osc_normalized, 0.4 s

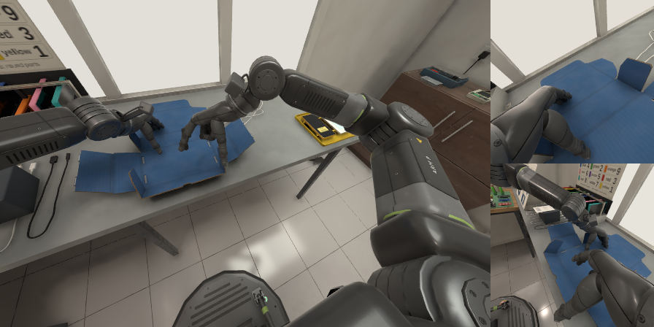R 461 -74 127, -36 31 -88, 73 68 -6, 96, tips 15 -12 123, 24 106 124, 6 106 125, -10 40 66, -21 39 60. L 677 37 17, 1 -31 -95, -99 15 -6, 96, tips 15 13 123, 21 -106 124, 4 -107 125, -12 -107 121, -28 -105 102. Base. Head -24 40. Camera 184 -35 445, 53 -31 -79, -40 -91 9

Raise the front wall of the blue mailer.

[0.014, 0.165, -0.170, 0.049, -0.096, -0.306, -1.00, 0.000, 0.000, 0.000, 0.000, 0.000, 0.000, 0.000, 0.000, 0.000, 0.000, 0.000, 0.000, 0.000, 0.000, 0.000, 0.000, 0.000, 0.000, 0.000, 0.000, 0.000, -1.00, 0.000, 0.000, 0.000, 0.000, 0.000, 0.000, 0.007, 0.001, -0.001, 0.000, 0.000, 0.000, 0.000, 0.000, 0.000, 0.000, 0.000, 0.000, 0.000, 0.000]
